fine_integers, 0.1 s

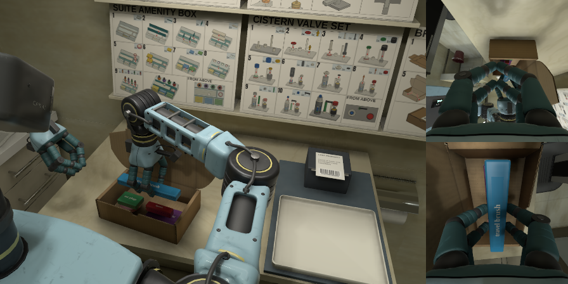R 496 17 101, -1 -1 -100, -99 15 1, 24, tips 18 -20 130, 19 21 131, -19 20 130, -19 -20 131. L 481 208 133, -11 -69 -71, 99 -15 -1, 0, tips 18 6 130, 19 -7 130, -19 -7 131, -19 6 131. Base. Camera -146 -289 690, 82 18 -55, 24 -97 2
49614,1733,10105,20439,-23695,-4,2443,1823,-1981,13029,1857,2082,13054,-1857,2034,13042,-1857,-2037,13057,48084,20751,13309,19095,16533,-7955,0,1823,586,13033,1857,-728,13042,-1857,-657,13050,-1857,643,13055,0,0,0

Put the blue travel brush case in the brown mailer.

49878,2296,10118,20534,-23797,16,989,1825,-851,12642,1857,402,12432,-1857,344,12417,-1857,-184,12368,48064,20686,13335,19100,16535,-7949,0,1821,402,12986,1857,-415,12940,-1857,-338,12938,-1857,343,12855,-8,-7,0
